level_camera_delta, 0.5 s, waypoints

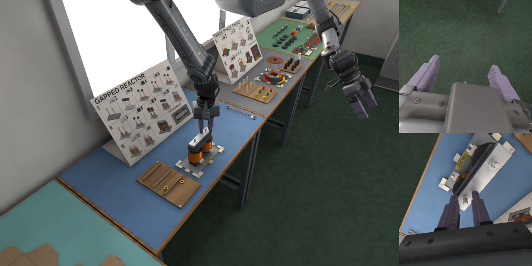R 19 665 780, 0 100 0, -98 0 -17, 25. L 632 590 799, 52 71 -48, -68 0 -73, 94. Base. Camera 799, -1 66 75, 100 1 0

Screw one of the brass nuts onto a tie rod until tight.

R497477495500496500500 L500500500 B500500500
